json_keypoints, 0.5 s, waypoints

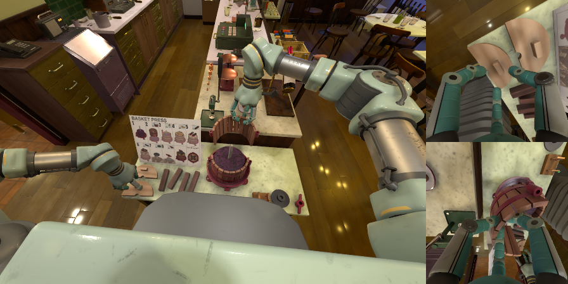R 554 -71 938, -4 1 -100, -90 43 4, 17, tips 0 -3 145, 16 16 146, -16 17 146. L 309 384 725, 0 -1 -100, 100 8 0, 47, tips 0 32 147, 27 -16 146, -27 -16 146. Base. Head 5 54. Camera 98 11 1388, 58 5 -81, 9 -100 0
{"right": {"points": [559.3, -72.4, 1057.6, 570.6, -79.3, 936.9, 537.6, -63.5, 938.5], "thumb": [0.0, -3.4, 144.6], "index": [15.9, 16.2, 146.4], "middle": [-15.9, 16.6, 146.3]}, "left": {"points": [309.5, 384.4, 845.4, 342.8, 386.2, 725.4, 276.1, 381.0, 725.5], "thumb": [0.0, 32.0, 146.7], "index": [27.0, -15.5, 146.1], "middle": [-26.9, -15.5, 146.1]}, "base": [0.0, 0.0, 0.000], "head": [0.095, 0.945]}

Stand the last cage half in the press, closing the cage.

{"right": {"points": [558.6, -70.6, 953.8, 563.7, -73.5, 833.5, 544.0, -64.1, 834.4], "thumb": [0.0, 20.4, 126.9], "index": [9.5, -4.2, 139.7], "middle": [-9.2, -4.5, 138.7]}, "left": {"points": [309.9, 383.1, 846.0, 343.3, 385.1, 726.0, 276.2, 379.8, 726.0], "thumb": [0.0, 32.2, 146.7], "index": [27.3, -15.7, 146.2], "middle": [-27.3, -15.7, 146.2]}, "base": [0.1, -0.2, 0.000]}
